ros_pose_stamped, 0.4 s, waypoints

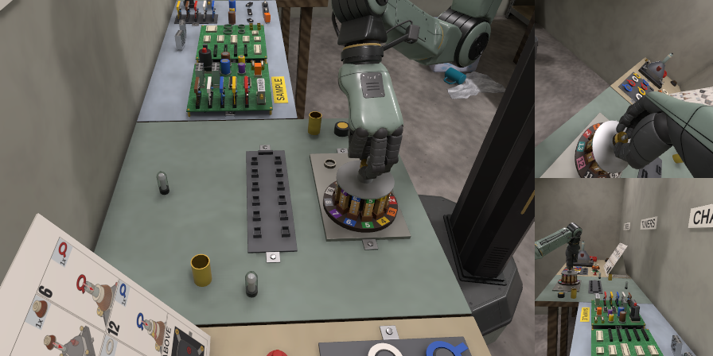R 345 387 115, 1 -4 -100, -26 96 -4, 17, tips 19 39 147, 31 75 149, 7 75 149, -13 52 67. Camera 454 967 572, 9 -74 -66, -99 -12 1
pose: {position: {x: 0.3452, y: 0.3865, z: 0.1151}, orientation: {x: -0.131, y: 0.991, z: -0.020, w: 0.004}}
gripper: {position: 0.0169}
thumb: {thumb_x: 0.0189, thumb_y: 0.0390, thumb_z: 0.1474}
index: {index_x: 0.0307, index_y: 0.0748, index_z: 0.1492}
middle: {middle_x: 0.0074, middle_y: 0.0751, middle_z: 0.1490}
ring: {ring_x: -0.0134, ring_y: 0.0517, ring_z: 0.0672}

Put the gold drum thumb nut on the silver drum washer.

pose: {position: {x: 0.3449, y: 0.3867, z: 0.1151}, orientation: {x: -0.131, y: 0.991, z: -0.021, w: 0.004}}
gripper: {position: 0.0258}
thumb: {thumb_x: 0.0194, thumb_y: 0.0333, thumb_z: 0.1477}
index: {index_x: 0.0308, index_y: 0.0805, index_z: 0.1494}
middle: {middle_x: 0.0074, middle_y: 0.0808, middle_z: 0.1493}
ring: {ring_x: -0.0134, ring_y: 0.0510, ring_z: 0.0678}
